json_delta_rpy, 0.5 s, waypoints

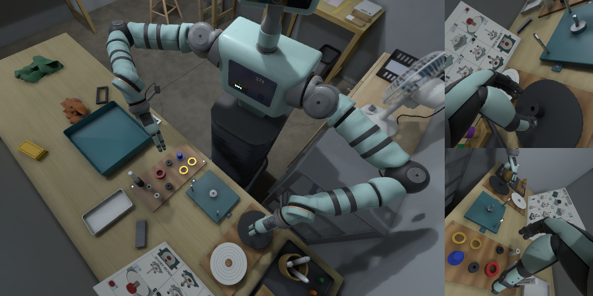R 420 -172 223, 0 0 -100, 44 90 0, 81, tips 13 -10 103, 18 89 104, 3 90 105. L 436 294 83, 0 0 -100, -87 50 0, 45, tips 13 -11 104, 18 -68 105, 4 -68 105. Base. Camera 609 209 850, -41 -24 -88, -58 81 5

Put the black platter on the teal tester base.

{"right": {"position": {"x": -0.2, "y": 0.6, "z": 0.4}, "rotation": {"roll": 0.2, "pitch": -0.5, "yaw": -0.2}, "thumb": {"thumb_x": -0.1, "thumb_y": 0.1, "thumb_z": 0.0}, "index": {"index_x": 0.0, "index_y": -0.1, "index_z": 0.0}, "middle": {"middle_x": 0.0, "middle_y": -0.1, "middle_z": 0.0}}, "left": {"position": {"x": -0.5, "y": -0.8, "z": -30.1}, "grip": 0.18, "thumb": {"thumb_x": 0.0, "thumb_y": -16.0, "thumb_z": 0.1}, "index": {"index_x": 0.0, "index_y": 14.6, "index_z": 0.1}, "middle": {"middle_x": 0.0, "middle_y": 14.5, "middle_z": 0.1}}, "base": {"forward": -0.1, "left": 0.0, "turn_left": 0.0}}
